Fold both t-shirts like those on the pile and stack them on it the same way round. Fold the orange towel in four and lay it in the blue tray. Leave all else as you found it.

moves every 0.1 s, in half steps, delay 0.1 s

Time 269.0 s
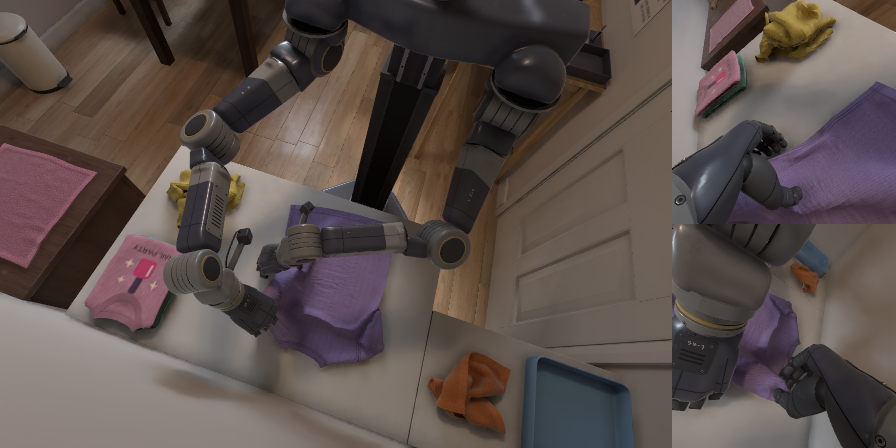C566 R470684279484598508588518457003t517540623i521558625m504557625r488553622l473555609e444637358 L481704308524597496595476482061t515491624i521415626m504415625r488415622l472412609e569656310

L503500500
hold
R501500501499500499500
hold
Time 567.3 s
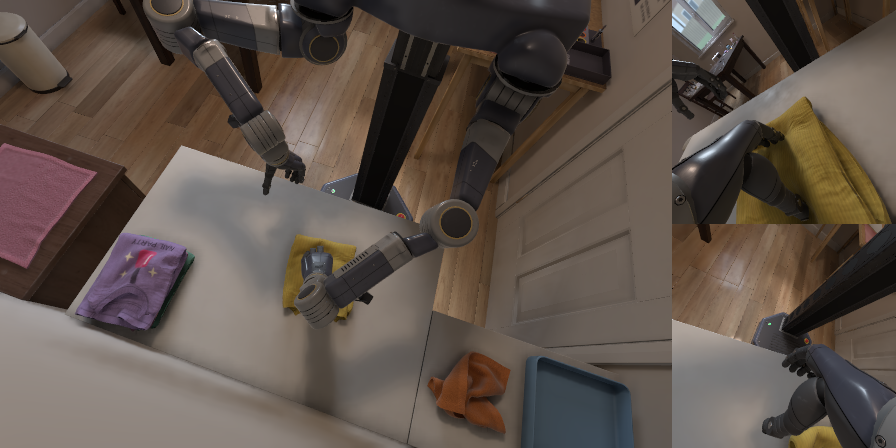C566 R474684362478593470556538574080t515499624i521594625m504594625r487594622l473592608e426610411 L506706304500600500505500400096t515510624i521397625m504396625r488395622l472397603e568638311

L506500513500464500500m499499500
L509500510500464500500i501498499
L508500509500464500500
L507500510499466501500r500501500
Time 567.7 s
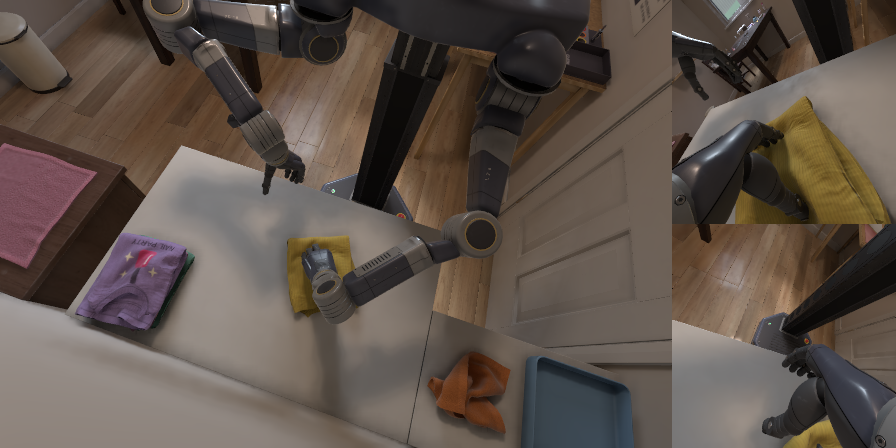C566 R474684362478593470556538574080t515499624i521594625m504594625r487594622l473592608e426610411 L507706306501600500531500405096t515510624i521397625m504396625r488395622l472397603e580641308

L507500510499466501500
L508500512500464500500m500499499
L509500510500464500500i500495498e545508496
L508500509500466500500r499500500
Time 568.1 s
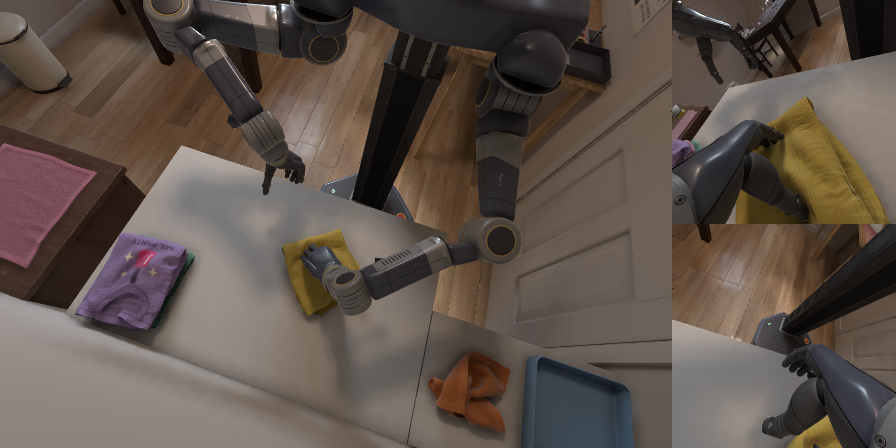C566 R474684362478593470556538574080t515499624i521594625m504594625r487594622l473592608e426610411 L508706309500600500555500417096t515510624i521398625m504395625r488395622l472397603e591644308

L507500510500466500500
L507500510500464500500i500495498m500500501
L507500510500464500500
L508500512500464500500e539506505
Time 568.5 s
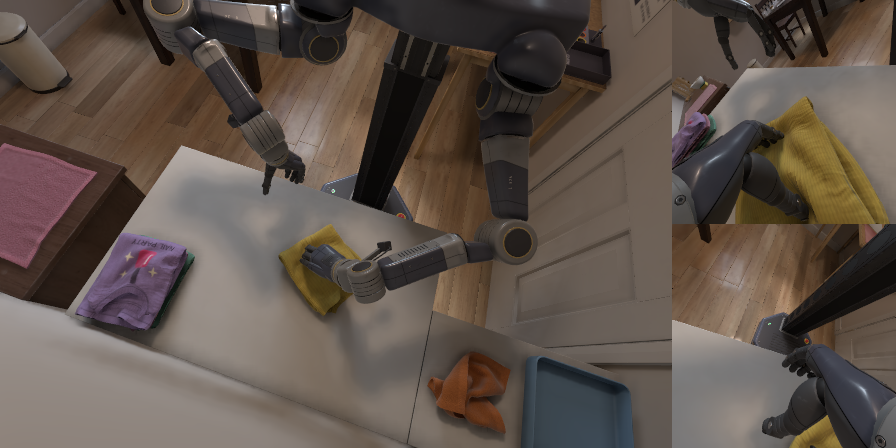C566 R474684362478593470556538574080t515499624i521594625m504594625r487594622l473592608e426610411 L509706310500600500575500434096t515510624i521396625m504395625r487395622l472397603e601647309

L508500512499464501500m501500500e538502503
L507500510499466501500e534502504
L507500510500466500500i500498499m501501500e528502504
L507500510500464500500e528500504
